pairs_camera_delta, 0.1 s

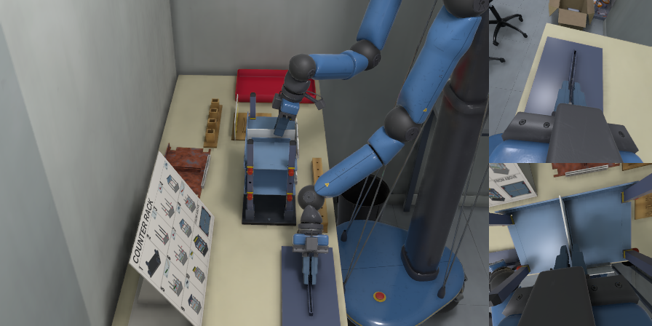R 105 -101 1688, -25 74 62, 4 -63 78, 11. L 178 319 1516, -4 98 -17, -100 -3 3, 10. Base. Camera 1246, 0 -78 -63

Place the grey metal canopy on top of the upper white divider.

R: grip=+6 | L: position x=+0 y=+0 z=+0 rotation rx=+0.1 ry=-0.1 rz=+0.0 grip=-9 | base forward=+0 left=+0 turn_left=+0.0
